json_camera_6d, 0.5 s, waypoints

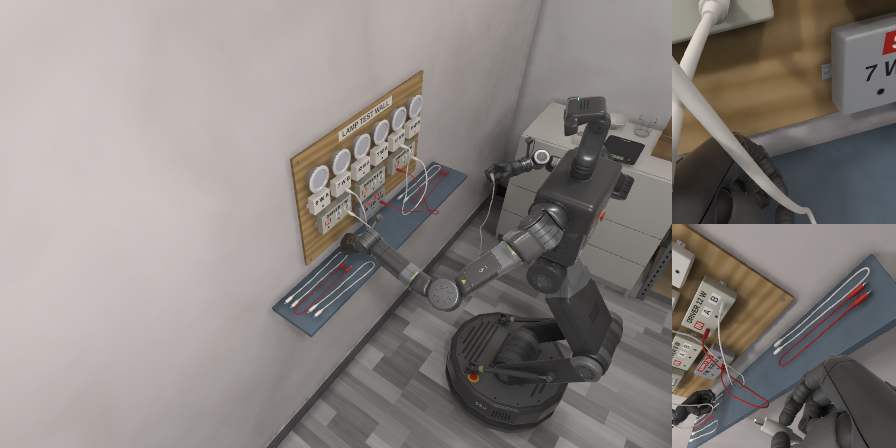R 630 -186 1835, -67 57 -48, -67 -19 72, 1, tips 18 33 107, 18 55 109, 6 43 72, -10 41 64, -22 40 58. L 82 92 1722, 28 42 86, 84 34 -43, 0, tips 17 -37 106, 19 -57 108, 6 -43 74, -10 -40 66, -22 -39 59. Base. Camera 2149, -5 -73 -68
{"right": {"position": [0.630, -0.186, 1.835], "rotation": [-0.321, -0.802, -0.504, -0.668, -0.186, 0.721], "gripper": 0.001, "thumb": [0.018, 0.033, 0.107], "index": [0.018, 0.055, 0.109], "middle": [0.006, 0.043, 0.072], "ring": [-0.010, 0.041, 0.064], "little": [-0.022, 0.040, 0.058]}, "left": {"position": [0.082, 0.092, 1.722], "rotation": [0.474, -0.843, 0.255, 0.835, 0.339, -0.433], "gripper": 0.000, "thumb": [0.017, -0.037, 0.106], "index": [0.019, -0.057, 0.108], "middle": [0.006, -0.043, 0.074], "ring": [-0.010, -0.040, 0.066], "little": [-0.022, -0.039, 0.059]}, "base": [0.000, 0.000, 0.000]}

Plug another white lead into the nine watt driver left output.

{"right": {"position": [0.630, -0.186, 1.835], "rotation": [-0.319, -0.802, -0.505, -0.668, -0.187, 0.720], "gripper": 0.000, "thumb": [0.018, 0.035, 0.106], "index": [0.019, 0.052, 0.108], "middle": [0.006, 0.043, 0.073], "ring": [-0.010, 0.041, 0.064], "little": [-0.021, 0.040, 0.059]}, "left": {"position": [0.082, 0.092, 1.722], "rotation": [0.474, -0.843, 0.254, 0.835, 0.339, -0.433], "gripper": 0.000, "thumb": [0.017, -0.037, 0.106], "index": [0.018, -0.056, 0.107], "middle": [0.007, -0.044, 0.074], "ring": [-0.010, -0.040, 0.067], "little": [-0.021, -0.039, 0.059]}, "base": [0.000, 0.000, 0.000]}
